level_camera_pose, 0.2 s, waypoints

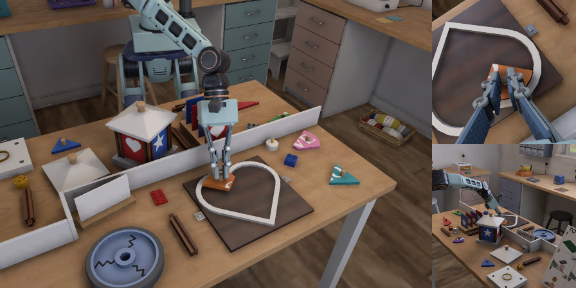R 38 619 678, 9 83 -54, -98 -1 -19, 12. Base. Camera 674, 3 62 79, 100 -4 0
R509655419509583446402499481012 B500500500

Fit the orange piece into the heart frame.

R509656420509583446402499481000
